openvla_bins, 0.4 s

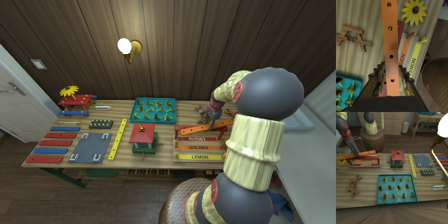R 273 95 868, 1 66 75, 25 73 -64, 39. Base. Camera 927, 0 -67 -74

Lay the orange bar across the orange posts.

102 173 110 127 158 161 49 128 128 128
